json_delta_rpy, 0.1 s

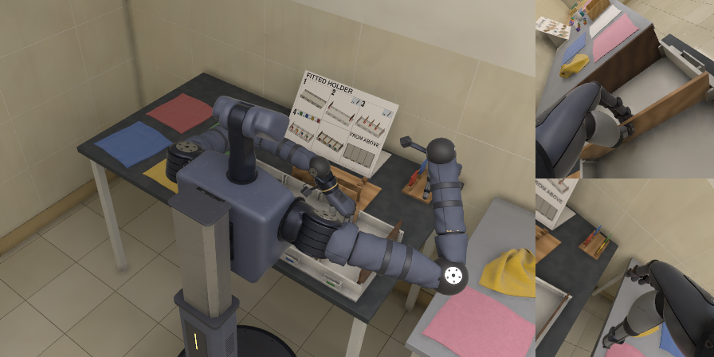R 485 -370 319, 0 0 -100, 100 0 0, 96, tips 15 -12 123, 21 106 124, 4 106 125, -13 107 122, -28 104 102. L 386 -141 70, -4 -5 -100, 1 100 -5, 0, tips 16 -38 124, 22 -53 126, 7 -53 125, -10 -43 56, -22 -42 51. Base. Camera -742 -638 1336, 62 43 -66, 59 -81 2

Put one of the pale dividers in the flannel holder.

{"left": {"position": {"x": 0.1, "y": -0.1, "z": -1.6}}}
